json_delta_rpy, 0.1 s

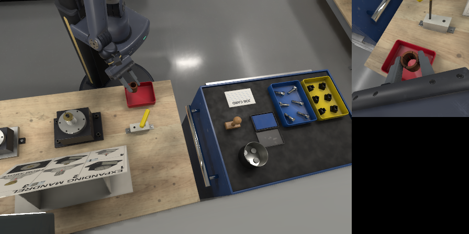R 322 -210 93, 74 -12 -66, -15 -99 1, 34. Base. Camera 631 -583 936, -9 39 -92, 84 52 14

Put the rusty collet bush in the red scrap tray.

{"arm": {"position": {"x": 4.0, "y": 3.5, "z": -3.1}, "rotation": {"roll": -0.1, "pitch": -0.1, "yaw": 0.7}, "grip": 0.00}}
